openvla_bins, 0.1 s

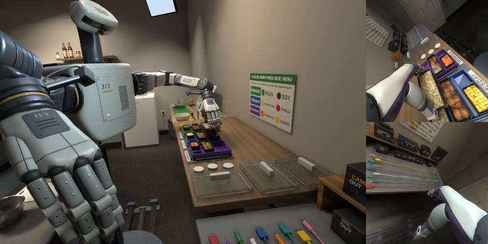R -129 115 254, 7 96 27, 83 9 -55, 96, tips 15 -12 123, 21 106 124, 4 106 125, -13 107 122, -28 104 102. L 135 18 996, 6 96 26, -13 -25 96, 96, tips 14 15 121, 23 -109 121, 4 -108 122, -13 -116 116, -28 -113 96. Base. Camera 400, -7 -96 -27

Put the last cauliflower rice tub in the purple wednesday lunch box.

128 128 128 128 128 128 255 128 128 128 128 128 128 128 128 128 128 128 128 128 128 128 134 133 111 128 128 128 250 128 128 128 128 128 128 128 128 128 128 128 128 128 128 128 128 128 128
